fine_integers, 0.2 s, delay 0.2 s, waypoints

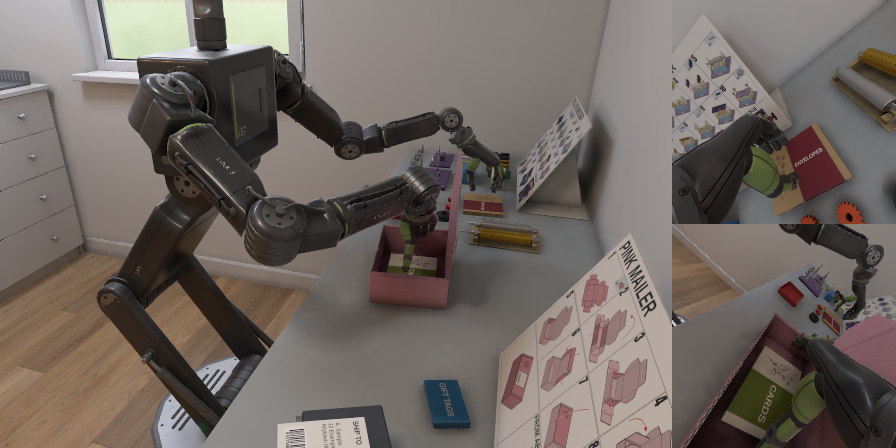R 461 6 61, 0 0 -100, -11 99 0, 96, tips 16 -33 110, 21 127 110, 4 127 112, -13 127 108, -29 119 90. L 593 467 63, 4 1 -100, -100 -6 -4, 44, tips 15 -17 124, 21 -76 125, 4 -76 125, -13 -76 121, -27 -79 109. Base. Camera 617 -973 590, -29 86 -42, 95 31 -1
46143,593,6054,-1754,31326,47,9600,1601,-3276,11043,2067,12653,11035,403,12695,11185,-1258,12663,10751,-2876,11903,9028,59336,46724,6331,-22554,21309,-373,4357,1474,-1729,12418,2051,-7608,12496,382,-7564,12487,-1283,-7649,12123,-2737,-7873,10943,0,0,0

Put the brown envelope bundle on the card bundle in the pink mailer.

45237,549,10747,-1757,31351,32,9600,1507,-3333,10990,2058,12735,10997,404,12732,11162,-1250,12679,10722,-3022,12197,8634,59380,46743,6305,-22521,21310,-309,4308,1492,-1731,12402,2048,-7610,12494,386,-7549,12478,-1293,-7675,12126,-2756,-7804,10941,1,-7,-9
